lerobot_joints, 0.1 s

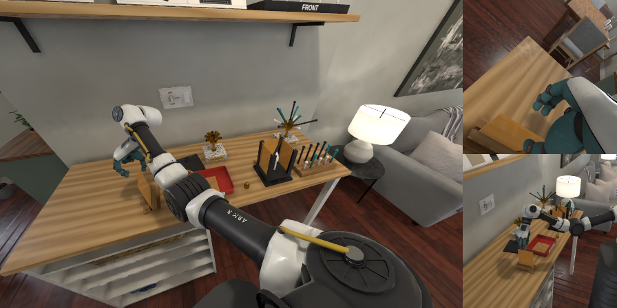R joints 66 -12 54 29 -102 -55, 632 -20 198, 0 0 -100, 25 97 0, 42, tips 15 18 124, 24 75 126, 6 75 125, -10 40 66, -22 39 60. Torso joints 410. Base. Head -37 38. Camera 66 -54 625, 62 -48 -62, -61 -80 1
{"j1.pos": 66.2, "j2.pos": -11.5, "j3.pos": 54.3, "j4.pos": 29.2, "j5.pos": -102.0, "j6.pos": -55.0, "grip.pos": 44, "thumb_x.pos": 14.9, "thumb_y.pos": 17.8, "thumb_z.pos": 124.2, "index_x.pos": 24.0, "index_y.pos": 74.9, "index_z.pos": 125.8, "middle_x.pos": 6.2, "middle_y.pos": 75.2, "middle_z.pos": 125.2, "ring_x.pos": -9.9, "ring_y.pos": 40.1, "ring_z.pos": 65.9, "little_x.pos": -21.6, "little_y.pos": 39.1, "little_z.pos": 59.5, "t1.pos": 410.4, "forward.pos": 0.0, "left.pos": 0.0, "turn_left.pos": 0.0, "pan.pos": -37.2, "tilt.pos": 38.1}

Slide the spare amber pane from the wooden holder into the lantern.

{"j1.pos": 64.2, "j2.pos": -11.2, "j3.pos": 53.4, "j4.pos": 28.7, "j5.pos": -99.4, "j6.pos": -56.5, "grip.pos": 35, "thumb_x.pos": 14.8, "thumb_y.pos": 21.8, "thumb_z.pos": 124.2, "index_x.pos": 24.0, "index_y.pos": 68.9, "index_z.pos": 125.8, "middle_x.pos": 6.2, "middle_y.pos": 70.2, "middle_z.pos": 125.2, "ring_x.pos": -9.9, "ring_y.pos": 40.0, "ring_z.pos": 65.9, "little_x.pos": -21.5, "little_y.pos": 38.6, "little_z.pos": 59.0, "t1.pos": 410.3, "forward.pos": 0.2, "left.pos": 0.0, "turn_left.pos": 0.0, "pan.pos": -37.2, "tilt.pos": 38.1}
